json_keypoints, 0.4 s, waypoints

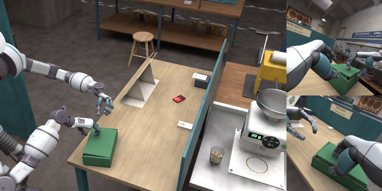R 641 17 890, 16 22 -96, 97 17 19, 45, tips 22 25 153, 30 91 155, 6 90 154. L 674 186 918, -3 -92 -38, -83 23 -51, 42, tips 21 -27 154, 30 -89 155, 6 -89 154. Base. Camera 1078 -1207 2135, -8 80 -60, 99 12 3
{"right": {"points": [622.5, -9.4, 1006.0, 609.9, 11.4, 884.1, 672.6, 22.1, 896.6], "thumb": [21.6, 25.2, 153.5], "index": [29.8, 91.0, 154.7], "middle": [6.0, 89.7, 154.1]}, "left": {"points": [676.9, 297.0, 964.4, 647.9, 193.5, 902.7, 699.5, 178.9, 934.2], "thumb": [21.4, -26.9, 153.5], "index": [29.8, -89.5, 155.0], "middle": [6.0, -89.4, 154.2]}, "base": [0.0, 0.0, 0.000]}

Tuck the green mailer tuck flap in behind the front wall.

{"right": {"points": [641.3, -3.1, 995.7, 606.5, 11.8, 877.3, 670.1, 22.7, 877.6], "thumb": [21.1, 24.9, 153.4], "index": [29.8, 91.1, 154.7], "middle": [5.0, 88.8, 153.9]}, "left": {"points": [678.2, 297.6, 963.7, 648.9, 193.9, 902.1, 701.6, 179.4, 934.1], "thumb": [21.1, -26.1, 153.6], "index": [29.8, -88.8, 155.0], "middle": [6.0, -89.5, 154.2]}, "base": [0.4, 0.4, 0.000]}
